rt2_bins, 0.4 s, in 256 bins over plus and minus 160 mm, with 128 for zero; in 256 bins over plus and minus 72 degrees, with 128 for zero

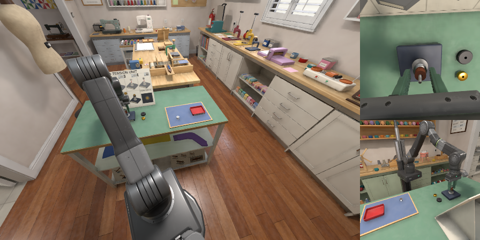R 695 4 73, 0 0 -100, -21 -98 0, 38. Base. Camera -96 -38 675, 61 -33 -72, -47 -88 0

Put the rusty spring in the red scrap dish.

0 128 128 128 128 128 128 215 128 128 128
